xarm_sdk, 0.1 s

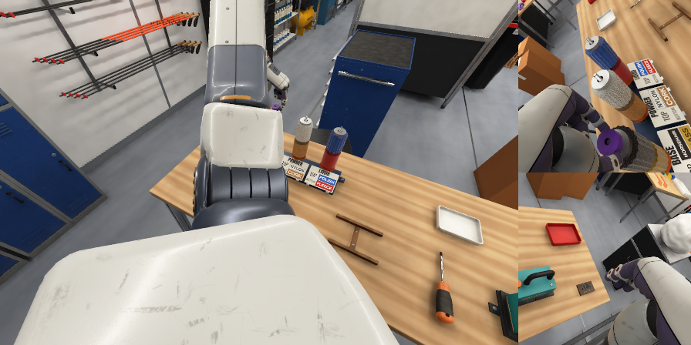R 611 -134 455, 0 0 -100, 100 0 0, 96, tips 15 -12 123, 21 106 124, 4 106 125, -13 107 122, -28 104 102. L 252 717 240, 0 -1 -100, -84 54 0, 14, tips 16 -27 125, 15 -67 126, 7 -44 66, -10 -42 59, -21 -41 53. Base. Head 79 49. Camera 65 76 649, 13 64 -76, 98 -20 0
right.set_servo_cartesian([610.6, -134.1, 455.2, 180.0, 0.0, 90.0])
right.set_gripper_position(850)
right.move_thumb(14.9, -12.0, 123.1)
right.move_index(21.1, 105.6, 124.2)
right.move_middle(3.9, 106.3, 125.3)
right.move_ring(-12.5, 106.7, 121.6)
right.move_little(-28.1, 104.4, 102.2)
left.set_servo_cartesian([251.6, 717.3, 240.2, -179.9, -0.3, -122.4])
left.set_gripper_position(125)
left.move_thumb(15.7, -26.5, 124.5)
left.move_index(14.7, -67.5, 125.6)
left.move_middle(6.8, -43.8, 65.7)
left.move_ring(-10.0, -42.1, 58.7)
left.move_little(-21.4, -40.9, 53.2)
base.move(0.0, 0.0, 0.0)
head.move(78.7, 49.4)

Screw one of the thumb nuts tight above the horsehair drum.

right.set_servo_cartesian([610.4, -134.4, 455.2, 180.0, 0.0, 90.0])
left.set_servo_cartesian([251.9, 716.9, 241.1, -179.9, -0.3, -114.0])
left.set_gripper_position(152)
left.move_thumb(15.7, -23.4, 124.6)
left.move_index(14.7, -69.5, 125.7)
left.move_middle(6.8, -45.0, 64.5)
left.move_ring(-10.0, -42.2, 57.8)
left.move_little(-20.9, -40.9, 52.7)
head.move(78.6, 49.4)
